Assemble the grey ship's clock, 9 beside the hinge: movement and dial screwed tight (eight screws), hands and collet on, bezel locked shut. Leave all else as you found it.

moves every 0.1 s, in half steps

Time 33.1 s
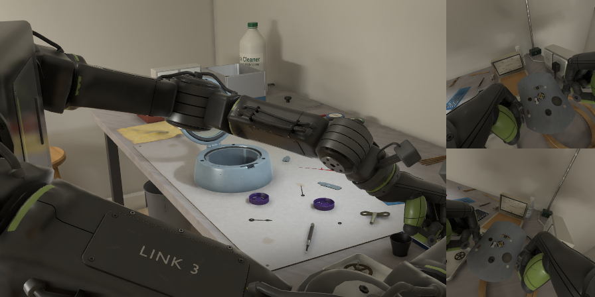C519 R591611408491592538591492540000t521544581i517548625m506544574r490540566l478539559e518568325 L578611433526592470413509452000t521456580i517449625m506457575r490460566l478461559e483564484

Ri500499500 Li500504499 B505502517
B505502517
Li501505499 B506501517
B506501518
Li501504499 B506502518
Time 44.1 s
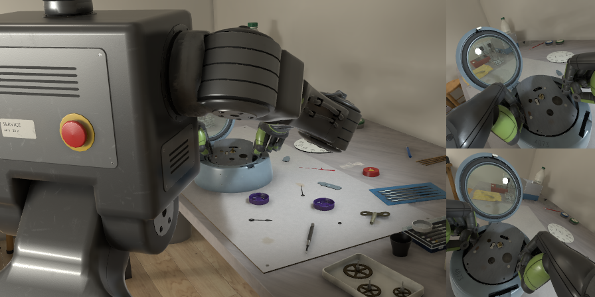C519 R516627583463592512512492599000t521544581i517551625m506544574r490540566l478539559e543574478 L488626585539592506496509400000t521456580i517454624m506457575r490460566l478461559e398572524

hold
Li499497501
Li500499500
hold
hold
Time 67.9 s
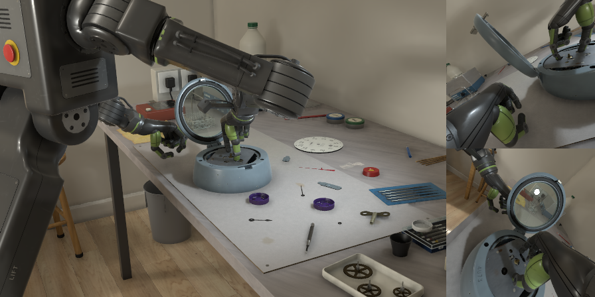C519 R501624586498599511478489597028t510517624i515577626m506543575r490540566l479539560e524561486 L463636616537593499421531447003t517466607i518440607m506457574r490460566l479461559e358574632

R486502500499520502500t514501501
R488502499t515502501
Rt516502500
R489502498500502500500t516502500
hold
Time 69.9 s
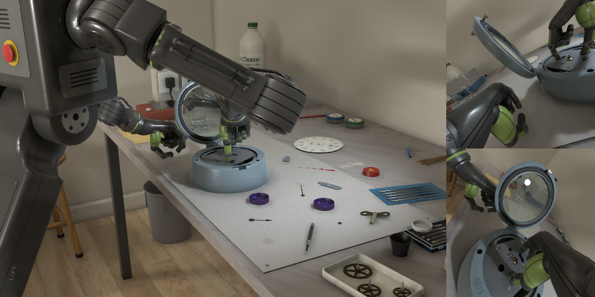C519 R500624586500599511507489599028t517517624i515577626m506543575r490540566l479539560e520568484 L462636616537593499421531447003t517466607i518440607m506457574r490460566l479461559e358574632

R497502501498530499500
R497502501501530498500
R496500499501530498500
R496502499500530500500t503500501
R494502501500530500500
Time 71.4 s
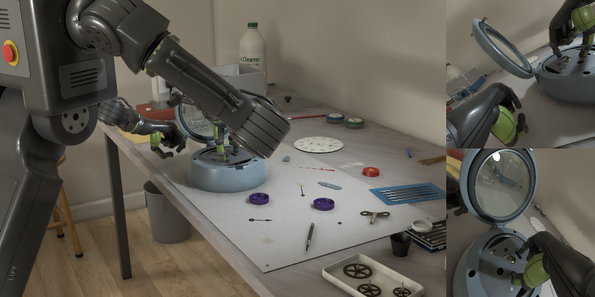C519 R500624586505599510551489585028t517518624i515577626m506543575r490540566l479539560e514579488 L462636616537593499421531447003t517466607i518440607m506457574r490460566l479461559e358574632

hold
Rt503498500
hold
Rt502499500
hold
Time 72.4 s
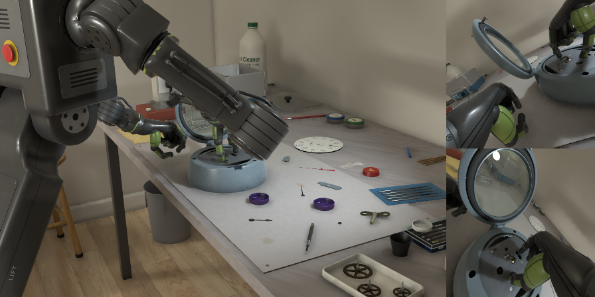C519 R500624586506599509555489583029t517516624i515577626m506543575r490540566l479539560e513580489 L462636616537593499421531447003t517466607i518440607m506457574r490460566l479461559e358574632

R499500497500524500500t500500501
R499500497500524500500i500499499
R497500498500524500500
R497500498498518499500t501500500
R497500501498510499500
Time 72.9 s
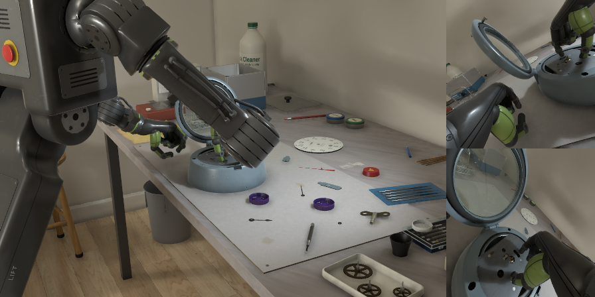C519 R500624585507599507570490571027t514518625i515576625m506544575r490540566l479539560e509585493 L462636616537593499421531447003t517466607i518440607m506457574r490460566l479461559e358574632

hold
Ri500501501
Rt503499500
hold
R498500499t503499499
Ri500501500
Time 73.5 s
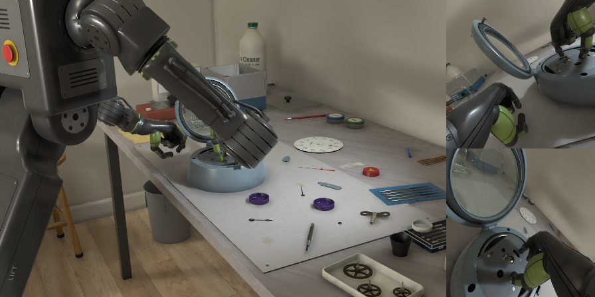C519 R500624585508599507571490569028t515517624i515576626m506543575r490540566l479539560e509585494 L462636616537593499421531447003t517466607i518440607m506457574r490460566l479461559e358574632

Rt503499500
R498498499i500501500
R498496499
R498494499500492500500
R497496501502478501500
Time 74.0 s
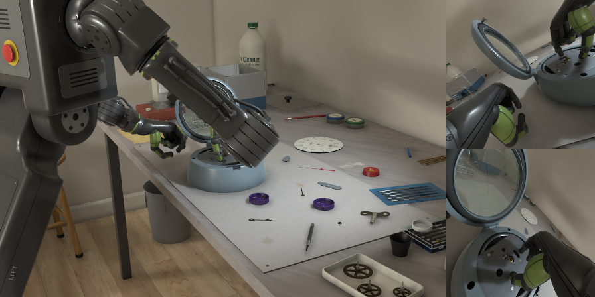C519 R500624585507599507568490573028t516517624i515577626m506544575r490540566l479539560e509585493 L462636616537593499421531447003t517466607i518440607m506457574r490460566l479461559e358574632

R497496501502468501500
R497496501500466500500
R496494502501466498500t499500500e524468485
R494494501501466498500t498500500
R493496500502466501500
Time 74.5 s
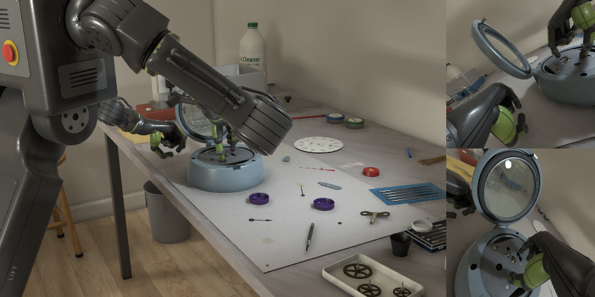C519 R499623586505599510541489591029t516517624i515577626m506544575r490540566l479539560e515578488 L462636616537593499421531447003t517466607i518440607m506457574r490460566l479461559e358574632

R492498502502466501500
R492498502500466500500
R492498502500466500500
R490498501500466500500
R491498499500466500500
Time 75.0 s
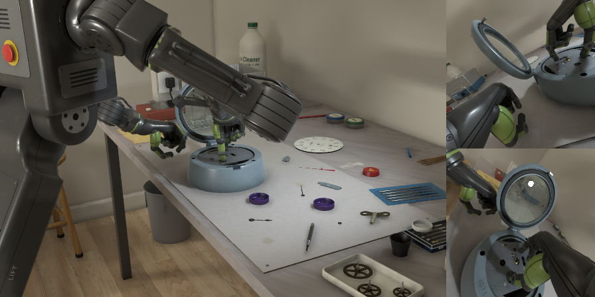C519 R497623587502599510510489599029t515517624i515577626m506544575r490540566l479539560e519571486 L462636616537593499421531447003t517466607i518440607m506457574r490460566l479461559e358574632

R491498499500464500500
R489498498499466502500
R492498497502474501500
R497498498502488501500
hold
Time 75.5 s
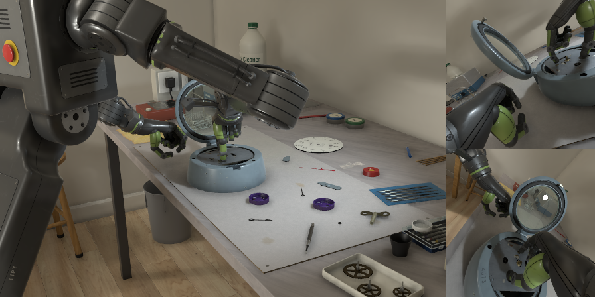C519 R495623587498599511488489599029t515517624i515577626m506544575r490540566l479539560e522566486 L462636616537593499421531447003t517466607i518440607m506457574r490460566l479461559e358574632

hold
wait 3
R496502499
R494506501
hold
hold
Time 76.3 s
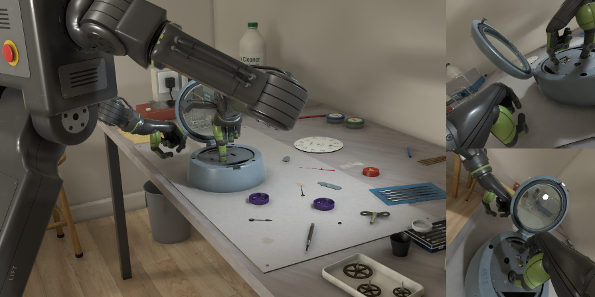C519 R495624587498599511488489599029t515517624i515577626m506544575r490540566l479539560e522566487 L462636616537593499421531447003t517466607i518440607m506457574r490460566l479461559e358574632

Ri500499500
hold
hold
hold
R498500499
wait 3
R498502499
R496502499498506499500
R496502499498514499500
R498502499500516500500
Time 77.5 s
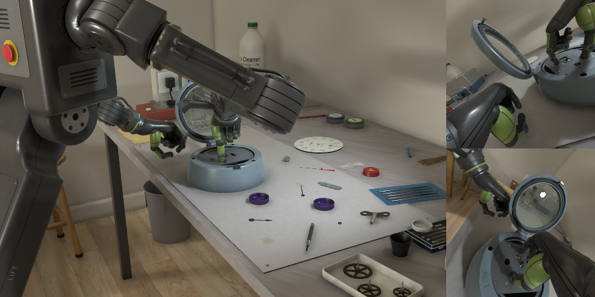C519 R494624587499599511495489599028t515517624i515576625m506544575r490540566l479539560e521568487 L462636616537593499421531447003t517466607i518440607m506457574r490460566l479461559e358574632

R498502499500516500500i499501500
R498502499498518499500t500501500
R497500501498516499500
R497500501500510500500
Rt502501500
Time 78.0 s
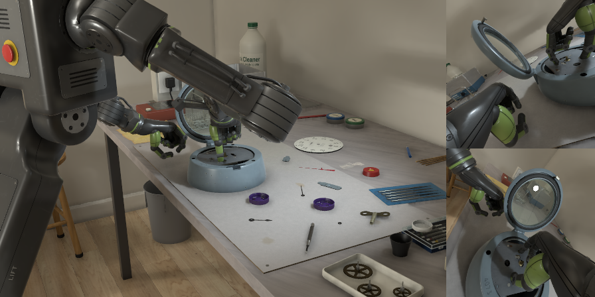C519 R494625587500599511506489599028t513517624i515576625m506544575r490540566l479539560e519571486 L462636616537593499421531447003t517466607i518440607m506457574r490460566l479461559e358574632

hold
Rt503501501
hold
Rt503500500
R498500499498500499500
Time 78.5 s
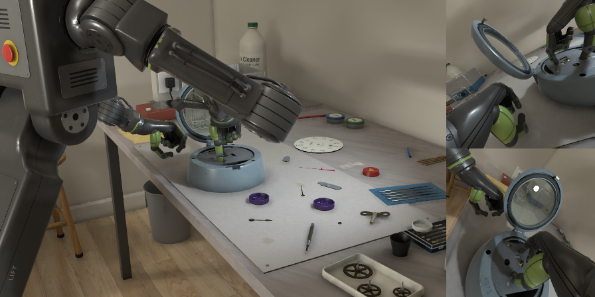C519 R494625587501599511507489599028t515518625i515577625m506544575r490540566l479539560e519571486 L462636616537593499421531447003t517466607i518440607m506457574r490460566l479461559e358574632

R497500501496500499500
R497500501493502500500
R497500501494506501500
R500502500497510501500i501500500
R500502500497512501500
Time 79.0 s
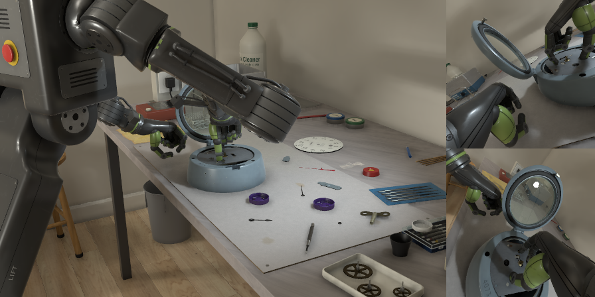C519 R495624587501600508512492599028t516517624i515576625m506544575r490540566l479539560e519572488 L462636616537593499421531447003t517466607i518440607m506457574r490460566l479461559e358574632

R498502499498512499500
R498502499
Ri499500500
hold
hold
R501502498497504501500
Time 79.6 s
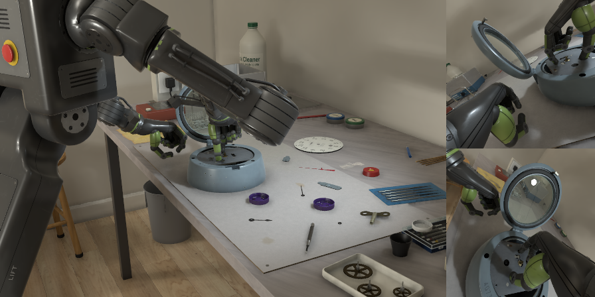C519 R494624588501600508515492599028t516517624i515576625m506544575r490540566l479539560e518573488 L462636616537593499421531447003t517466607i518440607m506457574r490460566l479461559e358574632

R501502498497506501500t501500500
R501504498497508501500
R501504498497508501500t500500501
hold
hold
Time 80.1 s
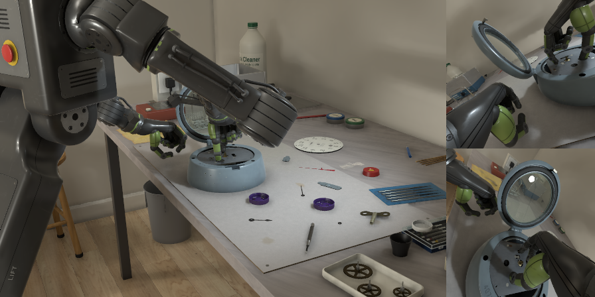C519 R495624588501600507520493598028t515517625i515576625m506544575r490540566l479539560e517574489 L462636616537593499421531447003t517466607i518440607m506457574r490460566l479461559e358574632

hold
Rt500500499
R501504496500502500500i499500501
hold
hold
R502504497
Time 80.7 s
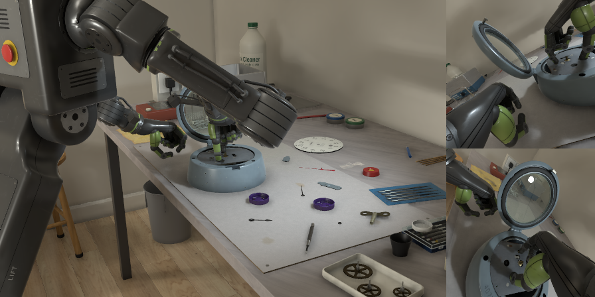C519 R495624588501600508521492597028t515517624i515576626m506543575r490540566l479539560e517574489 L462636616537593499421531447003t517466607i518440607m506457574r490460566l479461559e358574632

hold
hold
R502504497500496500500
R503506495503490499500
R503504495503488499500i500501499
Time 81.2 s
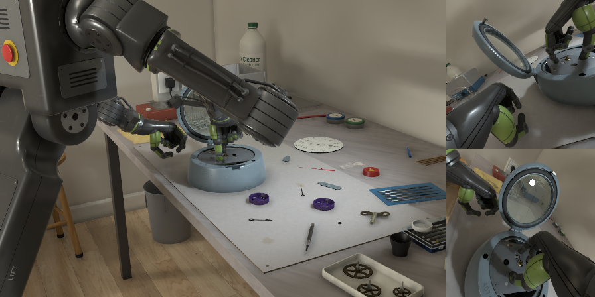C519 R495624587501600510516490598028t515517624i515576626m506543575r490540566l479539560e517573487 L462636616537593499421531447003t517466607i518440607m506457574r490460566l479461559e358574632

R503504495500490500500
R504504498498492499500e509488501
R501502498498494499500
hold
R499502497
Ri500500501
hold
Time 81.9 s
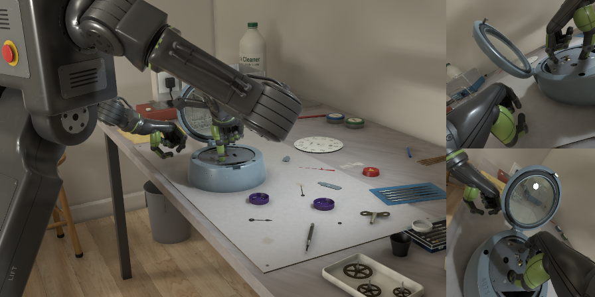C519 R496625587501600510511490599028t515517624i515577625m506544575r490540566l479539560e519571487 L462636616537593499421531447003t517466607i518440607m506457574r490460566l479461559e358574632

Rt500504500i501497500m500500499r500500499
Rt500500501i501499500r500501500
Rt500499500
R499502497499498502500
R499502497499496502500i500499500m500500501
R499502497498496499500
hold
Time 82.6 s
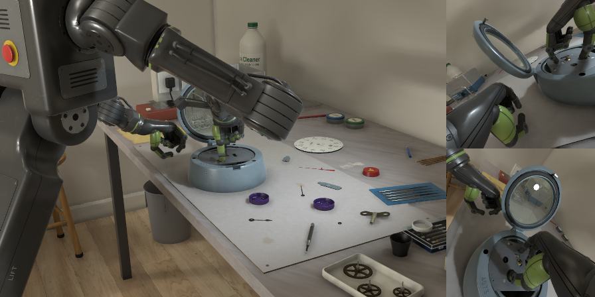C519 R496625587501599510509490599028t516518624i515577625m506543574r490541566l479539560e519570487 L462636616537593499421531447003t517466607i518440607m506457574r490460566l479461559e358574632

hold
R498502499497498501500t498499500
hold
R499502497500498500500
R499504497500498500500
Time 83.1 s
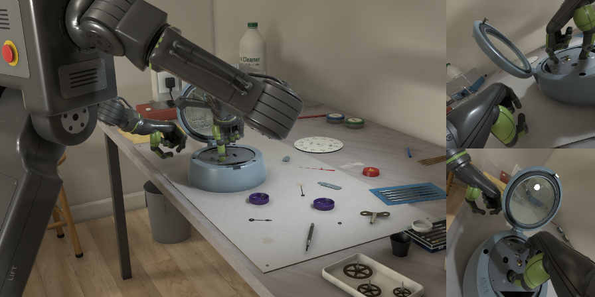C519 R496625587501600510508490599028t516517624i515576625m506543575r490541566l479539560e519570487 L462636616537593499421531447003t517466607i518440607m506457574r490460566l479461559e358574632

hold
Ri500499501
hold
Rt497499500
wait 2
R501504498497498501500
hold
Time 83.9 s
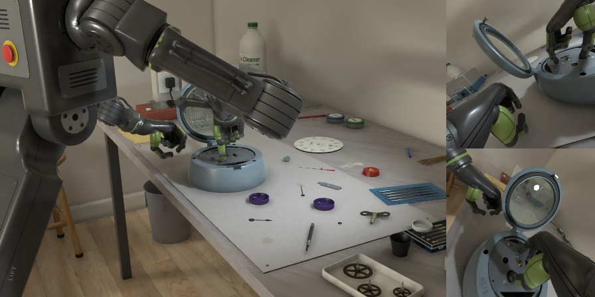C519 R496624587500599510507490599028t515517624i515575626m506543575r490541566l479539560e520570487 L462636616537593499421531447003t517466607i518440607m506457574r490460566l479461559e358574632

R499504497498498499500i500500499
Ri500501499
Rt499499501
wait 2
R499502497497502501500
Rt499498500
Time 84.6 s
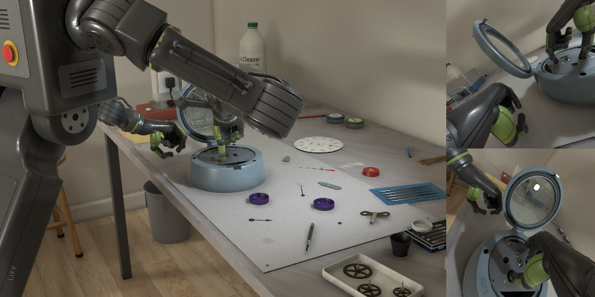C519 R496625587500600509507491599028t515518625i515577625m506543575r490541566l479539560e520570487 L462636616537593499421531447003t517466607i518440607m506457574r490460566l479461559e358574632

R501504496500502500500
Rt499498499
Ri501499501
R499502497t500498499
hold
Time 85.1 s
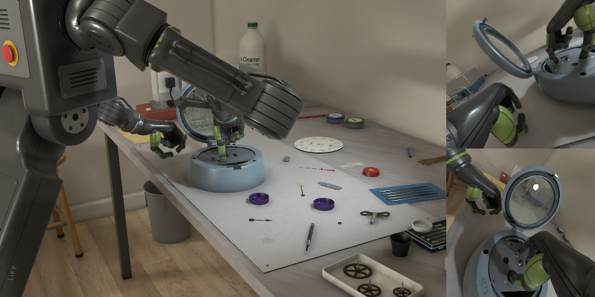C519 R496625587500599510508490599029t514517624i515577626m506543575r490541566l479539560e519570486 L462636616537593499421531447003t517466607i518440607m506457574r490460566l479461559e358574632

Ri500499500
hold
Rt500501500
R498504496498502499500
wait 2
R499504497
Ri499498500
hold
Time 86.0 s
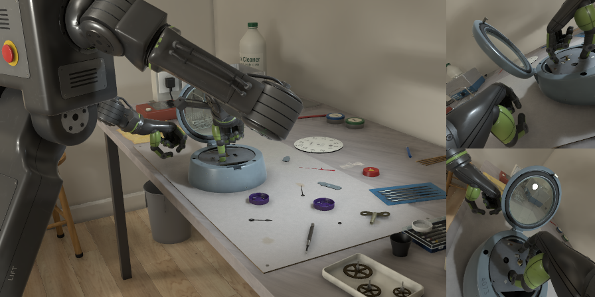C519 R496625587501599510508490599029t515517624i515577625m506543575r490541566l479539560e519570486 L462636616537593499421531447003t517466607i518440607m506457574r490460566l479461559e358574632

hold
R501504496497502501500i500498500
R501504496497504501500
hold
hold
hold
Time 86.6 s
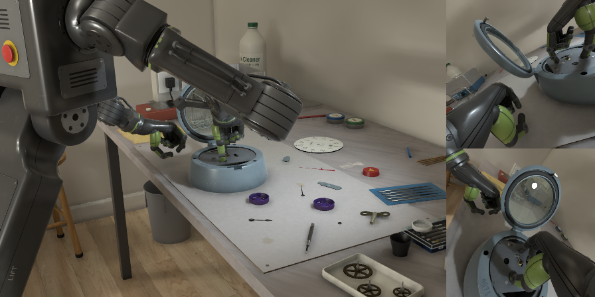C519 R496625587501599510510490599029t515517624i515577625m506543575r490541566l479539560e519571486 L462636616537593499421531447003t517466607i518440607m506457574r490460566l479461559e358574632

R499502494507500500500
R497500493516500498500
R496498492
Ri501500500
R495500497t501498501i500501500
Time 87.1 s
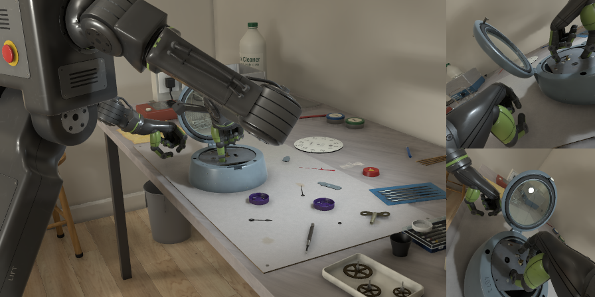C519 R496624586502599517510483598026t514519624i515576626m506543575r490541566l479539560e518571482 L462636616537593499421531447003t517466607i518440607m506457574r490460566l479461559e358574632

R494500498
hold
hold
Rt502497501
hold
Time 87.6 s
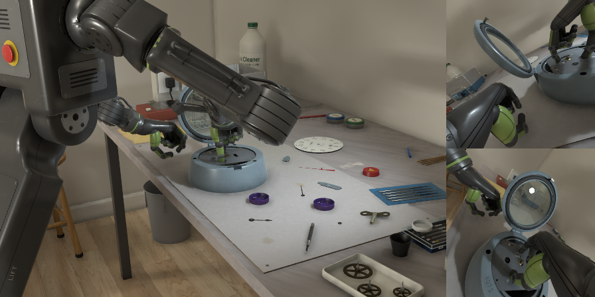C519 R496624586502599517510483598027t515519624i515576626m506543575r490541566l479539560e518571482 L462636616537593499421531447003t517466607i518440607m506457574r490460566l479461559e358574632

Rt502496501
hold
hold
R497496498
R497488498
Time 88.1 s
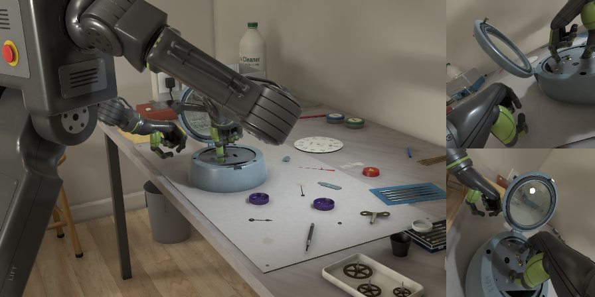C519 R495624586502599516510484598027t515518625i515576626m506543575r490541566l479539560e518571482 L462636616537593499421531447003t517466607i518440607m506457574r490460566l479461559e358574632

R498482499503500499500t501496500
R498478499
R498480499t499501499
R500480500
R500480500t499502500
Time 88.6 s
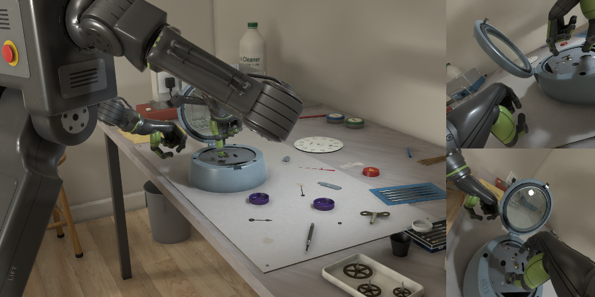C519 R495619586502598517510482598029t515516624i515576626m506543575r490541566l479539560e519570482 L462636616537593499421531447003t517466607i518440607m506457574r490460566l479461559e358574632

R498482499
R498488499
hold
hold
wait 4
R497508501
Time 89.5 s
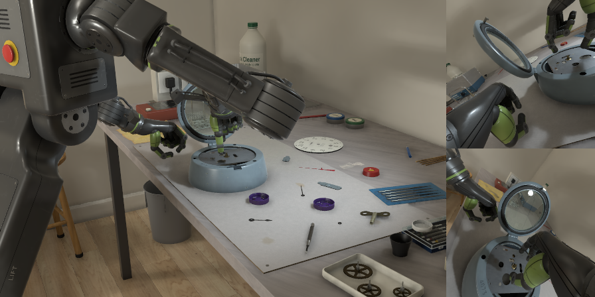C519 R495617586502598518510482598028t515517625i515576626m506543575r490541566l479539560e519569482 L462636616537593499421531447003t517466607i518440607m506457574r490460566l479461559e358574632

R499516502
R499520502
R499518502
R499512502
R499508502
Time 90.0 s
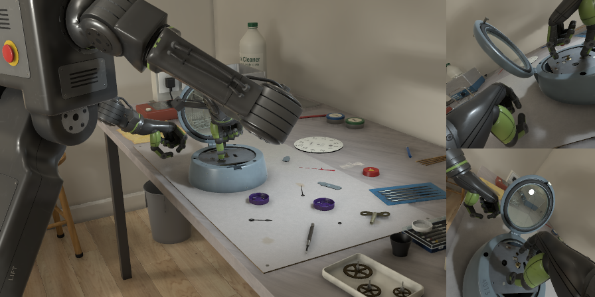C519 R496622587502598517510482598028t515517625i515576626m506543575r490541566l479539560e518571483 L462636616537593499421531447003t517466607i518440607m506457574r490460566l479461559e358574632

R498506499
R498504499
R498502499
hold
hold
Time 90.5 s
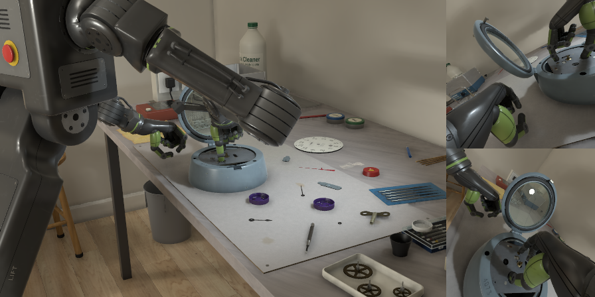C519 R496624587502598518510482598028t515517625i515576626m506543575r490541566l479539560e518572483 L462636616537593499421531447003t517466607i518440607m506457574r490460566l479461559e358574632

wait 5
R500498500
hold
hold
hold
hold
R499498502
hold
hold
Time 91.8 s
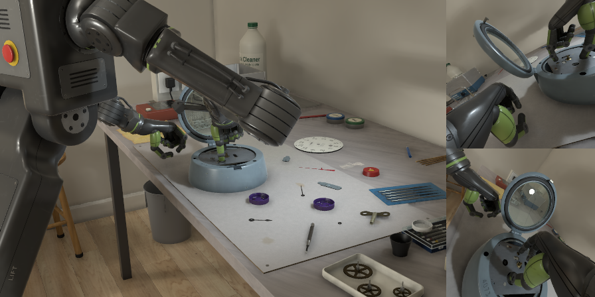C519 R496624587502598518510482598028t515517625i515576626m506543575r490541566l479539560e518572483 L462636616537593499421531447003t517466607i518440607m506457574r490460566l479461559e358574632

hold
hold
R500498500
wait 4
R500498500t500501499
hold
Rt499501499
hold
hold
hold
R500498500
Rt500500501
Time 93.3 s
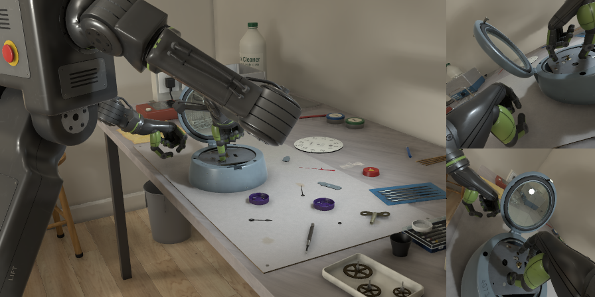C519 R496624587502598517510482598028t515517624i515576626m506543575r490541566l479539560e518571483 L462636616537593499421531447003t517466607i518440607m506457574r490460566l479461559e358574632

hold
hold
hold
R500498500
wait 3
R497498498
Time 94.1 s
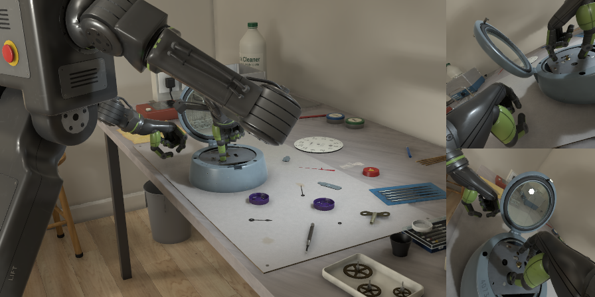C519 R497624588502598518510482598028t515517625i515576626m506543575r490541566l479539560e518571483 L462636616537593499421531447003t517466607i518440607m506457574r490460566l479461559e358574632

R494496494
R494494494
R497492498
R498484499
R498474499
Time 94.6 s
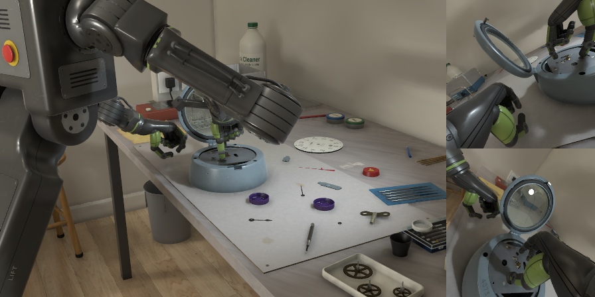C519 R496621587502598518510482598028t515517625i515576626m506543575r490541566l479539560e518571483 L462636616537593499421531447003t517466607i518440607m506457574r490460566l479461559e358574632

R498464499
R498460499
R498472499
hold
hold
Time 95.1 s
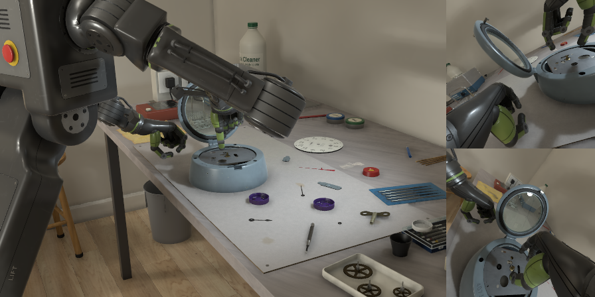C519 R496615587502598518510482598028t515517625i515576626m506543575r490541566l479539560e520568483 L462636616537593499421531447003t517466607i518440607m506457574r490460566l479461559e358574632

hold
R501492503484500502500t500492500i500508500e512486529
R502488501470498502500
R507488486476486496500
R513494466488474492500
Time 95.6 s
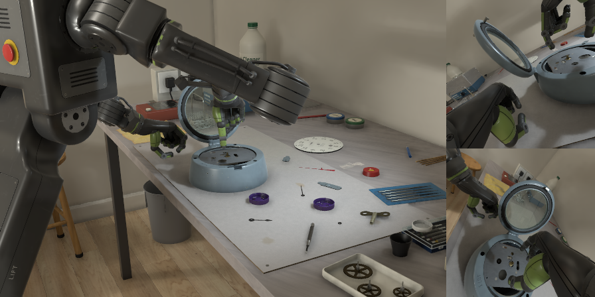C519 R497614584503600502503498600039t515510625i515584626m506544575r490541566l479539560e523564488 L462636616537593499421531447003t517466607i518440607m506457574r490460566l479461559e358574632

R522496452499468490500
R523496448504466491500
R523498448505464489500
R522498452503464488500
R522500452503464488500
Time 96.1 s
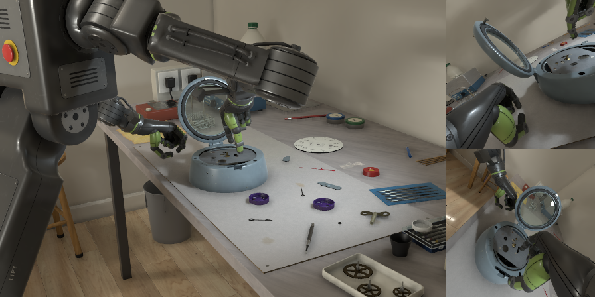C519 R504613571512599507470497595040t515509625i515584626m506544575r490541566l479539560e524553474 L462636616537593499421531447003t517466607i518440607m506457574r490460566l479461559e358574632

R522498452505464489500
R523498451505464489500
R523498451506464487500
R522500450506464487500
R521504451504466486500
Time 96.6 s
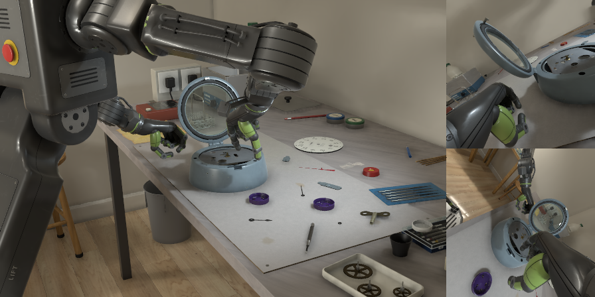C519 R511614558519597517440497580040t515509625i515584626m506544575r490541566l479539560e522543463 L462636616537593499421531447003t517466607i518440607m506457574r490460566l479461559e358574632

R517512456509470482500
R512522465517476478500
R505534474522484474500
R499540483524490475500
R497536491522496478500
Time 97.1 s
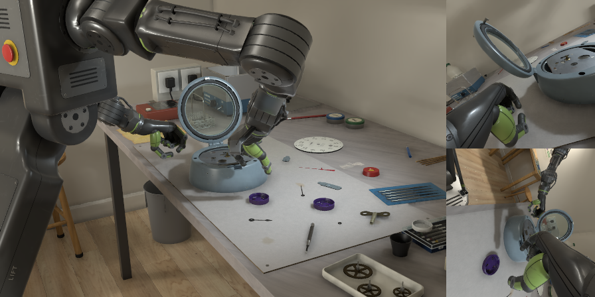C519 R514622551534586537428499569040t515509625i515584626m506544575r490541566l479539560e519539456 L462636616537593499421531447003t517466607i518440607m506457574r490460566l479461559e358574632

R497530493517498482500
R496526495516498484500
R495520497514498486500e493520493 Le501500498
R494516498511498491500e487528487 Le501502498
R495512497508500491500e482530483
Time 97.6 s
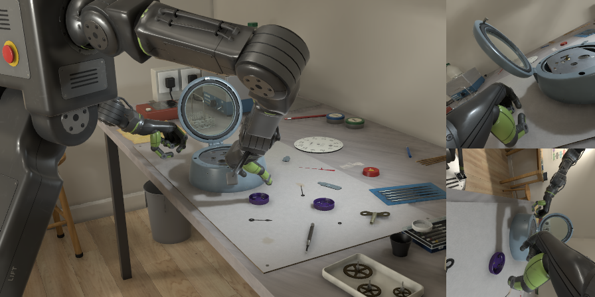C519 R514628551543576549426499567040t515509625i515584626m506544575r490541566l479539560e517543454 L462636616537593499421531447003t517466607i518440607m506457574r490460566l479461559e358574632

R498512496508500491500e481530482
R497514493508500491500e476530482
R498514496507500493500e478528486
R498512496507500493500e480526487
R499508497506500494500e485520490
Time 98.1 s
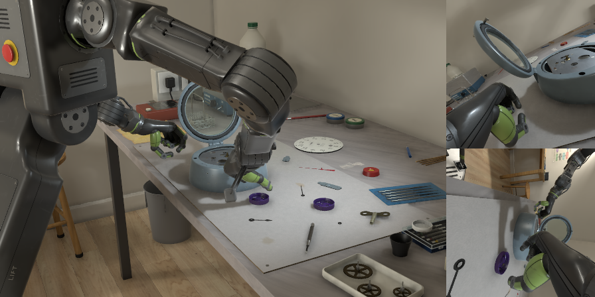C519 R514631550549569554426499567040t515509625i515584626m506544575r490541566l479539560e512550450 L462636616537593499421531447003t517466607i518440607m506457574r490460566l479461559e358574632

hold
hold
hold
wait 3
R499508494
R502520489
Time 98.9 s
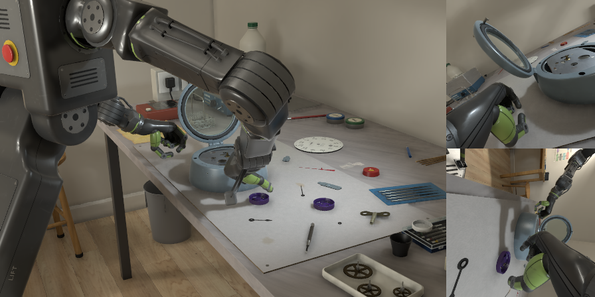C519 R515632550549568554426500567040t515509625i515584626m506544575r490541566l479539560e511552450 L462636616537593499421531447003t517466607i518440607m506457574r490460566l479461559e358574632

R503524488
R503522488
R501514491
hold
hold
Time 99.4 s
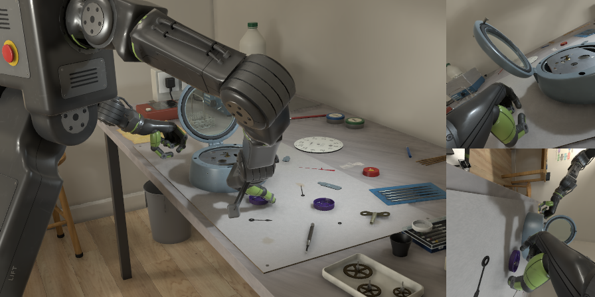C519 R516637547549568554426500567040t515509625i515584626m506544575r490541566l479539560e511553450 L462636616537593499421531447003t517466607i518440607m506457574r490460566l479461559e358574632

hold
R497498501
R497500501
R497502501
R497504501
R498504499
R498502499
